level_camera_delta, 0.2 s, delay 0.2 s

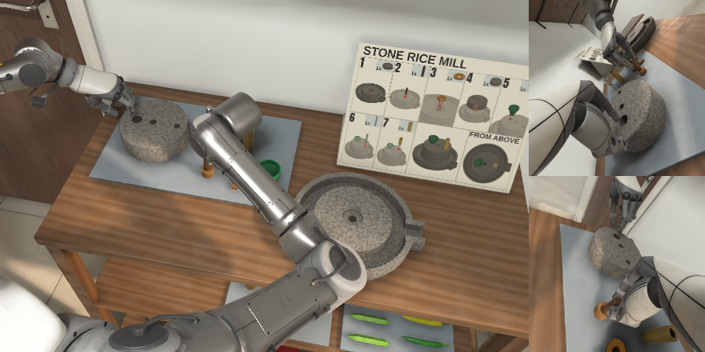R -115 862 748, 0 100 0, -61 0 79, 3, tips 16 37 135, 17 66 136, 7 47 80, -11 44 71. L -329 839 868, 24 95 22, -97 22 11, 19, tips 15 -26 134, 16 -75 136, 7 -47 80, -11 -44 72. Camera 934, 2 78 63, 100 -2 0

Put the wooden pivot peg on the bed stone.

R502477499500500500497t502523491i504478491m500500495r500500494 L500500500500500500499t500501500i500500500m500500500r500500500
